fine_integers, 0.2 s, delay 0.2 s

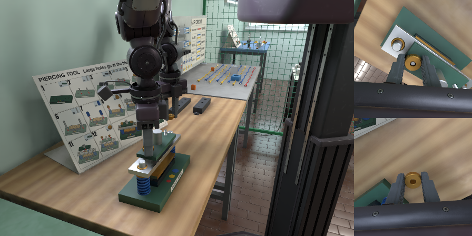R 296 -205 106, 0 1 -100, -89 -45 0, 26. L 391 43 130, 0 0 -100, -2 -100 0, 27. Base. Camera 422 571 427, -17 -90 -39, -98 19 0
29566,-20494,10586,-26725,16388,63,2630,39074,4299,12969,31370,-258,22,2668,0,0,0

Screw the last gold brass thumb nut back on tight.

29560,-20469,10670,-26725,16388,63,0,38986,4256,13022,28498,-13113,-28,1686,-13,-2,0
